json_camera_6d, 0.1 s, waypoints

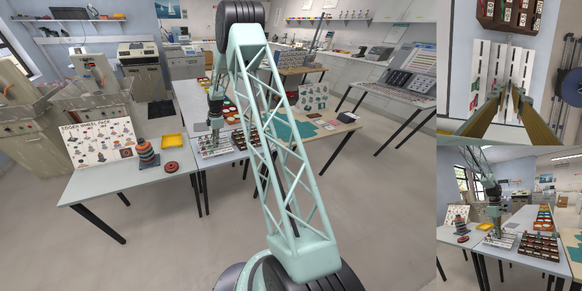R -18 -20 1103, 0 76 65, 32 62 -72, 18. Camera 787, 0 -76 -65
{"arm": {"position": [-0.018, -0.020, 1.103], "rotation": [0.946, -0.211, 0.247, 0.325, 0.616, -0.718], "gripper": 0.018}}

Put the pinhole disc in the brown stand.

{"arm": {"position": [-0.018, -0.019, 1.103], "rotation": [0.946, -0.208, 0.250, 0.325, 0.616, -0.717], "gripper": 0.000}}
